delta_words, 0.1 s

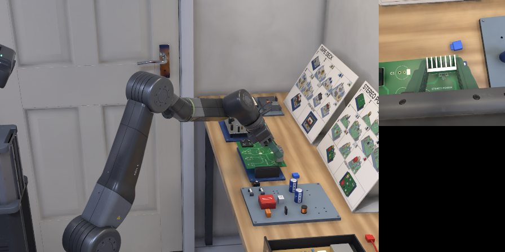R 285 843 1622, 60 80 6, 9 0 -100, 41. Base. Camera 1728, 0 42 91, 100 1 0

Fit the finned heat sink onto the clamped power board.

R right 1 down 3 close 10 B500500500
